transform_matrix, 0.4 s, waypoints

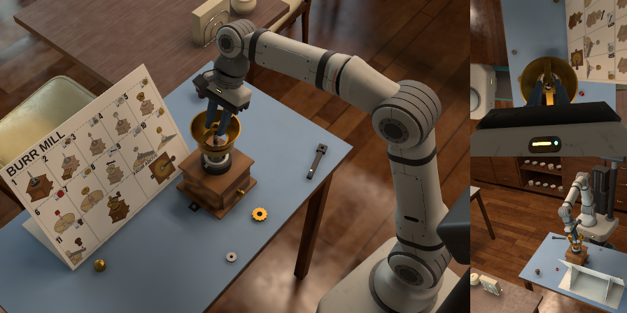R 546 182 239, -5 32 -95, 99 17 0, 25. Camera -115 705 1245, 45 -40 -80, -65 -76 1
matrix: -0.160 0.986 -0.052 0.546 0.933 0.168 0.319 0.182 0.323 0.003 -0.946 0.239; gripper: 0.025

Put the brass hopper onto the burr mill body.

matrix: -0.160 0.986 -0.051 0.547 0.933 0.168 0.318 0.182 0.322 0.004 -0.947 0.193; gripper: 0.014
